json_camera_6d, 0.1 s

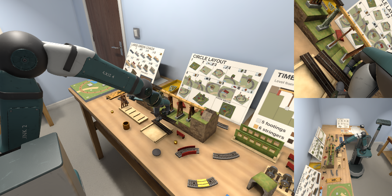R 79 100 761, 14 89 44, 68 -41 60, 11, tips 18 29 106, 18 64 108, 7 44 63. Base. Camera 562, -7 -86 -51
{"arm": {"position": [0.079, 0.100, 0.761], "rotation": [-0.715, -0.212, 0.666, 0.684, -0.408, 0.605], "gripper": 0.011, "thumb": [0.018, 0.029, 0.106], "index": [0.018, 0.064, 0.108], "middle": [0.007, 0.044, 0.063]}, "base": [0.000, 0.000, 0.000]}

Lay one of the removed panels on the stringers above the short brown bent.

{"arm": {"position": [0.121, 0.070, 0.752], "rotation": [-0.696, -0.217, 0.685, 0.702, -0.404, 0.586], "gripper": 0.000, "thumb": [0.018, 0.032, 0.105], "index": [0.019, 0.057, 0.106], "middle": [0.007, 0.044, 0.063]}, "base": [0.000, 0.000, 0.000]}
